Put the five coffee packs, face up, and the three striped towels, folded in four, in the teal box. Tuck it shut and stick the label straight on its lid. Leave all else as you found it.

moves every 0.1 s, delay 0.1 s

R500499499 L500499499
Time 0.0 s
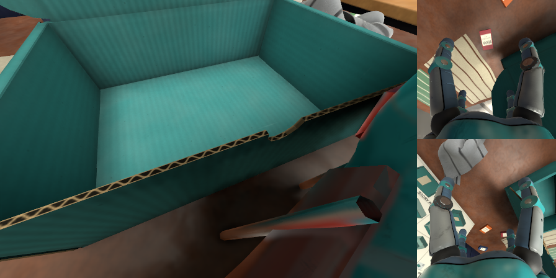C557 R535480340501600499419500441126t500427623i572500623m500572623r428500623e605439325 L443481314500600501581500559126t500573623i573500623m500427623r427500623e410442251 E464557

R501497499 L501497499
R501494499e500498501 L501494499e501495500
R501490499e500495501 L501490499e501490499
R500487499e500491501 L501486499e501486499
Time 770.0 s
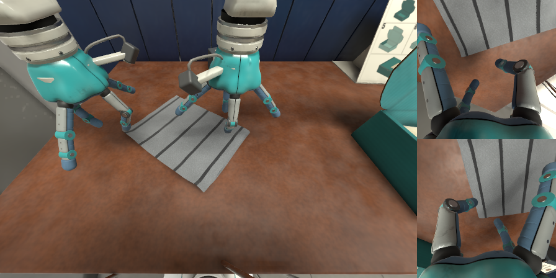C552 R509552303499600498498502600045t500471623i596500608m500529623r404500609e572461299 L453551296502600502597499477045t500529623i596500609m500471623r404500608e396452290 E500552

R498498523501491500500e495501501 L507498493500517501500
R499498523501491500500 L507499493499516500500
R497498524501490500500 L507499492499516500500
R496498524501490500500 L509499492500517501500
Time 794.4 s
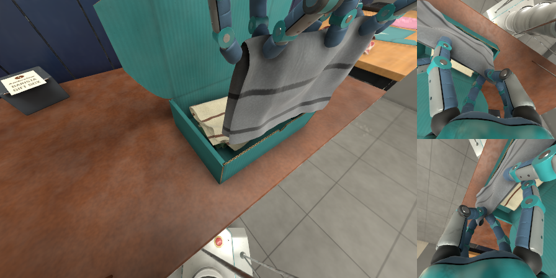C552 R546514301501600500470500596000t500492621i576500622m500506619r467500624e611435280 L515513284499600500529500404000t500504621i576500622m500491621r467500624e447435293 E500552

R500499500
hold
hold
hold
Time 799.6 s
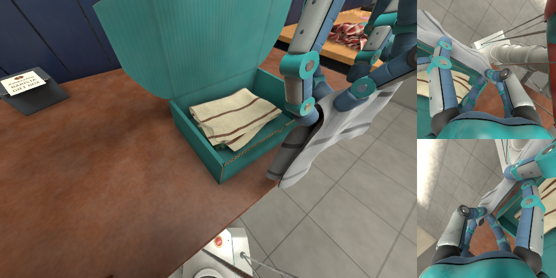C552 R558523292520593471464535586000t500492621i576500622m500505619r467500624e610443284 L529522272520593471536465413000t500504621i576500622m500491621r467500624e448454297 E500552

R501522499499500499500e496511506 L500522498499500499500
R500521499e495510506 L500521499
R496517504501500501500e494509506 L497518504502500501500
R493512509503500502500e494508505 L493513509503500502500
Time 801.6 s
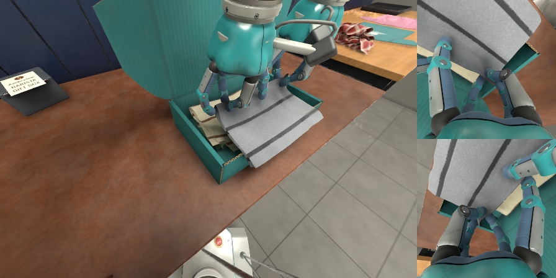C552 R539543320494599509460489591000t500492621i576500622m500506619r467500624e603456291 L509542300494599509540511409000t500504621i576500622m500491622r467500624e451451296 E500552

L498500501
R499499499501500501500
L500499499
hold
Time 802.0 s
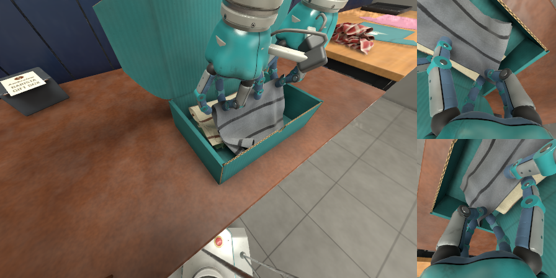C552 R538544321492599511461486591000t500492621i576500622m500506619r467500624e603457291 L509543301492599512539514409000t500504621i576500622m500491622r467500624e452451295 E500552

hold
hold
hold
hold
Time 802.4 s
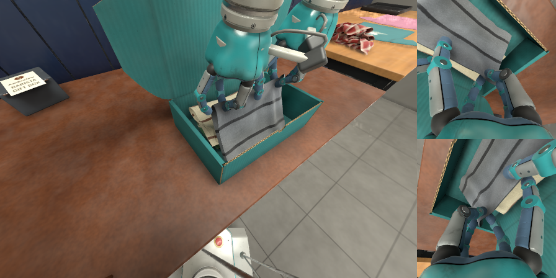C552 R538544321492599511460486591000t500492621i576500622m500506619r467500624e603457291 L509543301492599512539514409000t500504621i576500622m500491622r467500624e452451295 E500552

hold
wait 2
R499500501501500500500 L499500501501500501500
R498502503502500501500e498500501 L498502502502500501500
R497504504504500503500e498503501 L497504504504500502500
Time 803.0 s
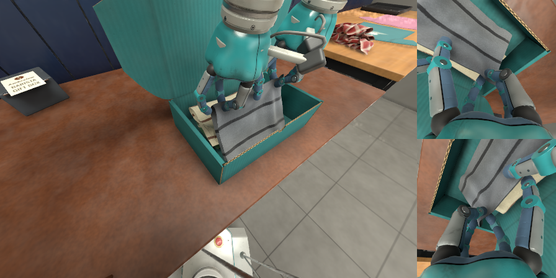C552 R538545322491599513461485591000t500492621i576500622m500506619r467500624e602457291 L508544302491599513539515409000t500504621i576500622m500491622r467500624e453451295 E500552

R496505505505500504500e501506500 L495505506505500503500
R495507506505500504500e499507501 L494506507506500504500
R494508508506500504500e499507501 L494507508506500504500
R494508508507500504500e500511501 L494509508506500505500
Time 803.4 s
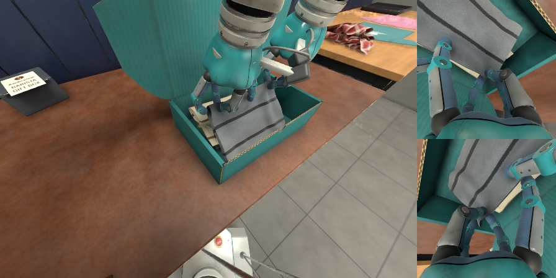C552 R535548325485597521462475589000t500492621i576500622m500506619r467500624e602459291 L506547305486597521538525411000t500504621i576500622m500491622r467500624e455451295 E500552

R494508508506500504500 L494508508507500505500
R494508509506500505500 L494508508507500504500
R494508508506500504500 L494508508506500504500
R494506507506500503500 L494507507505500503500
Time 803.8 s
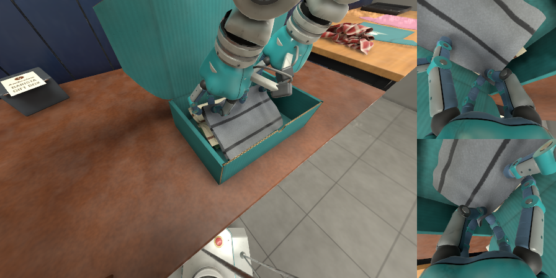C552 R533553330479593529464465586000t500492621i576500622m500506619r467500624e603465291 L503552309479593530536536414000t500504621i576500622m500491622r467500624e459454294 E500552

R495505506505500503500 L495506506504500503500
R497504504503500503500 L497504504503500502500
R498503503502500502500 L498503502502500501500
L498501501502500501500
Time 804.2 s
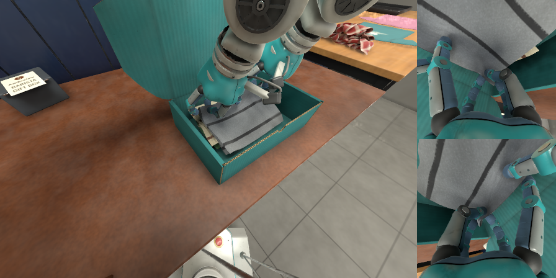C552 R531555332476591534465459584000t500492621i576500622m500506619r467500624e602468291 L502554312477591534535541416000t500504621i576500622m500491622r467500624e461456293 E500552

hold
L500498499500500500500
hold
Lt500498498m500508496
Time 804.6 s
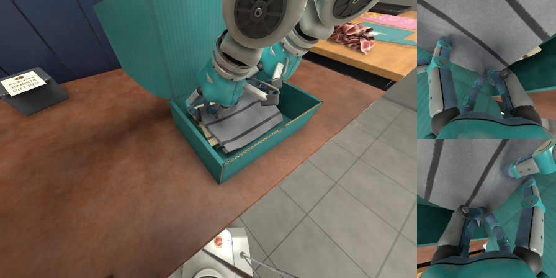C552 R531555332476591535465459584000t500492621i576500622m500506619r467500624e602468291 L501554312476591535535542416000t500504621i576500622m500491622r467500624e461456293 E500552

Lt500505499m500496500
Lt500505499
Lt500505499m500496500
Lt500507500m500494501
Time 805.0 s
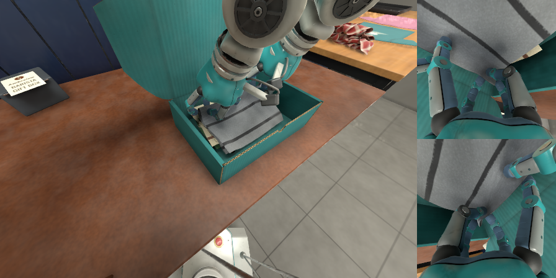C552 R531555332476591534465459584000t500492621i576500622m500506619r467500624e602468291 L501554312476591535535541416008t500509620i576500622m500488622r467500624e461456293 E500552

Lt500508501m500494501
Lt500510502m500494501
Lt500511502m500496501
Lt500511502
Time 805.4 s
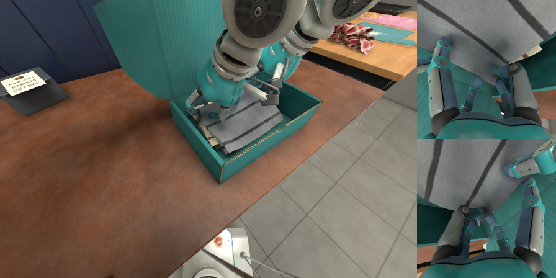C552 R531555332476591534465459584000t500492621i576500622m500506619r467500624e603468291 L501554312476591535535541416026t500521622i576500622m500481623r467500624e461456293 E500552

hold
hold
hold
Rt500501499m500497500
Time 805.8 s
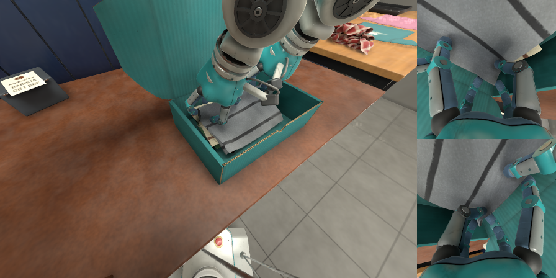C552 R531555332476591534465459584000t500492621i576500622m500506619r467500624e603468291 L501554312476591535535541416034t500528623i576500622m500481623r467500624e461456293 E500552

Rt500493500m500506502
hold
Rt500492501
Rt500490502m500506501
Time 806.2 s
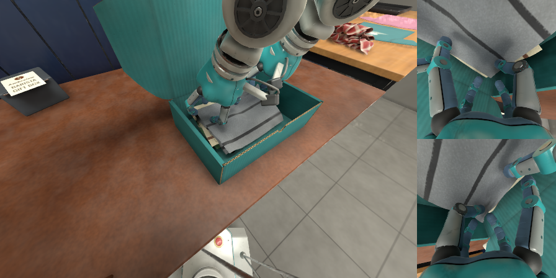C552 R531555332476591534465459584012t500485621i576500622m500510621r467500624e603468291 L501554312476591535535541416034t500528623i576500622m500480623r467500624e461456293 E500552

Rt500489502m500506501
Rt500490502m500506502
Rm500506502
hold
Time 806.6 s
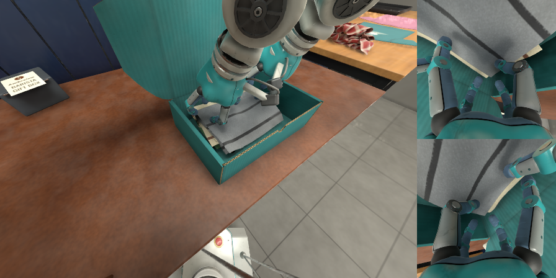C552 R531555332476591534465459584031t500473623i576500622m500517623r467500624e603468291 L501554312476591535535541416034t500528623i576500622m500480623r467500624e461456293 E500552

Rt500499500
hold
hold
R500495499 L500496499
